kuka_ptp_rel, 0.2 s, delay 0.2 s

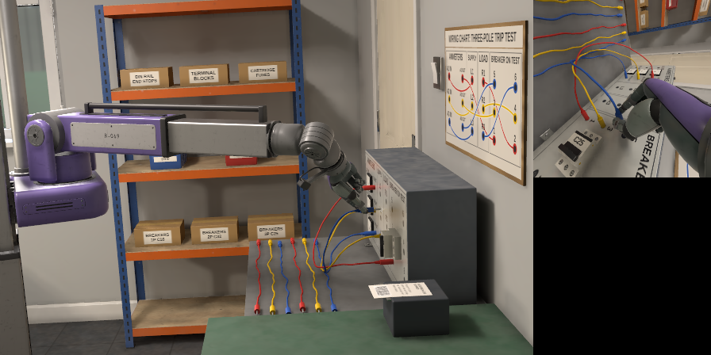R joints 45 88 241 44 -78 -142, 695 -458 996, 58 -29 -76, 25 95 -17, 0, tips 16 37 122, 16 61 122, 7 33 70, -7 29 64, -17 31 57. Torso joints 697. Base. Camera -71 -1974 1391, 32 93 -18, 94 -34 -5

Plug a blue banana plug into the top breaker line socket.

PTP_REL {A1 -0.19, A2 -0.03, A3 6.6, A4 -0.02, A5 0.15, A6 0.13}
SET_ring({ring_x -0.7, ring_y -0.1, ring_z 1.3})
SET_little({little_x 0.0, little_y 0.0, little_z 1.2})
